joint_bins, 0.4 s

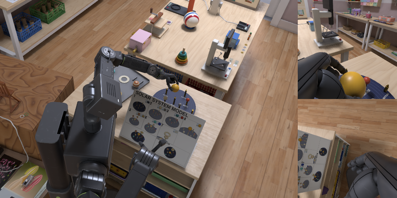R joints -14 119 60 134 -32 67 -62, 271 -84 458, -30 83 -47, 54 -26 -80, 81, tips 13 -10 103, 18 89 104, 3 90 105, -11 90 102, -24 88 86. L joints 82 103 -108 91 121 -11 25, 440 591 151, 52 -45 -72, -66 -75 0, 30, tips 13 -11 105, 12 -68 105, 5 -38 53, -9 -36 47, -18 -35 43. Torso joints 718. Base. Camera 207 -700 1444, 5 67 -74, 99 4 10

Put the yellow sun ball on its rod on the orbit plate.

128 128 128 128 128 128 128 255 128 128 128 128 128 128 128 128 128 128 128 128 128 128 128 134 121 112 126 136 139 121 47 128 128 128 128 128 128 128 128 128 128 128 128 128 128 128 128 128 128 128
